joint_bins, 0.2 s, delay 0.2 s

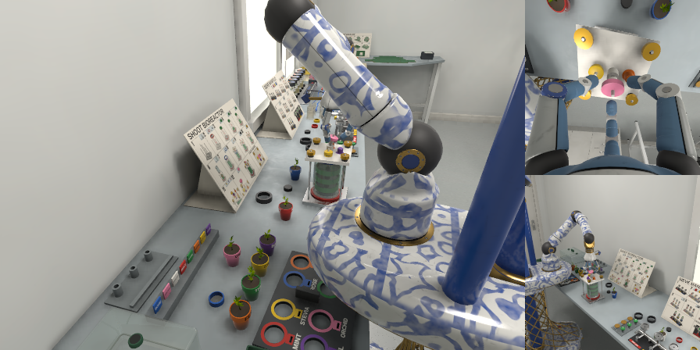R joints -8 47 -86 117 51 69 2, 283 -312 236, 0 0 -100, -21 -98 0, 46, tips 0 -31 146, 26 17 146, -27 14 146. Torso joints 592. Base. Camera 60 607 602, 40 -78 -48, -89 -45 -2

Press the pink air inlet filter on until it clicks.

129 128 131 129 131 125 126 86 128 129 128 127 127 128 129 128 128 128 128 128 128
